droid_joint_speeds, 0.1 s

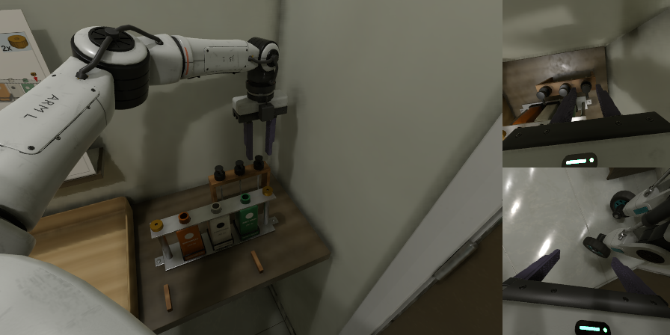R joints -48 5 27 59 -111 47 -16, -136 -317 484, 2 35 -94, 89 42 18, 128. L joints 102 29 -117 49 -68 81 70, 617 317 967, 0 0 -100, 82 -57 0, 48. Torso joints 392. Base. Head 32 40. Camera 142 45 1370, 65 41 -64, 53 -85 0

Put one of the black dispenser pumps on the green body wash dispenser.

[0.01, 0.00, 0.00, -0.02, 0.01, 0.00, -0.02, 0.00, -0.13, 0.01, -0.01, 0.03, -0.04, -0.14, 0.02, 0.63, 0.001, 0.000, 0.000, 0.00, 0.00, 0.00]
